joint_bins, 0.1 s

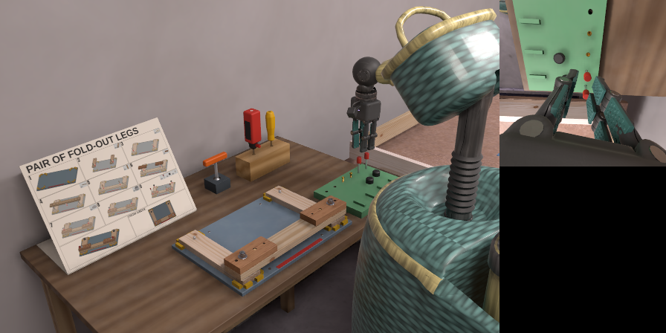R joints 126 60 54 99 107 83 -55, 735 -427 129, 0 1 -100, 100 -4 0, 26. Torso joints 504. Camera -418 644 862, 77 -44 -46, -52 -85 -5

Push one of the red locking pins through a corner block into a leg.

126 129 127 123 128 128 118 59 128
